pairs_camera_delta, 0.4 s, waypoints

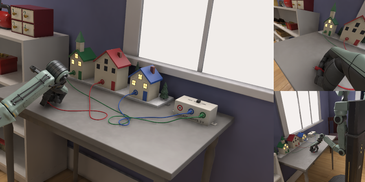R -408 59 1426, -51 78 37, 26 -27 93, 0, tips 22 42 127, 25 68 129, 8 52 84, -14 49 74. Base. Camera 1347, 9 -94 -33

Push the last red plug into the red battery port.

position x=+2 y=-24 z=-9 rotation rx=-0.1 ry=-0.1 rz=+0.0 thumb thumb_x=+0 thumb_y=+3 thumb_z=+0 index index_x=+0 index_y=-2 index_z=+0 middle middle_x=+0 middle_y=+0 middle_z=-7 ring ring_x=+0 ring_y=+1 ring_z=-5 | base forward=+0 left=+0 turn_left=+0.0
